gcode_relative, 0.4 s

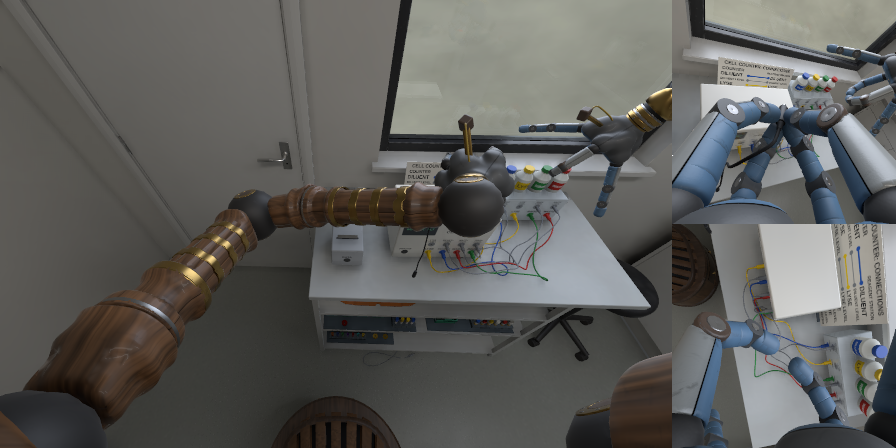R 701 -605 1268, 15 40 -91, 60 -76 -24, 22, tips 0 -20 163, 146 0 157, 0 21 163, -146 0 157. L 592 -313 1362, 79 -44 -43, 21 -46 86, 6, tips 0 13 179, 19 0 178, 0 -12 179, -9 0 178. Base. Head 0 50. Camera 114 -6 1754, 64 0 -77, 0 -100 0

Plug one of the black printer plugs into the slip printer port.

T1 G91 G1 X0.0 Y0.0 Z0.0 A0.0 B0.0 C0.0 S16.0
T1 M100 (thumb) 0.0 4.6 -3.1
T1 M100 (index) -2.0 0.0 1.8
T1 M100 (middle) 0.0 -7.3 -5.2
T1 M100 (ring) 3.1 0.0 2.9
T2 G91 G1 X13.4 Y-5.3 Z-29.2 A0.6 B0.1 C0.6 S0.0
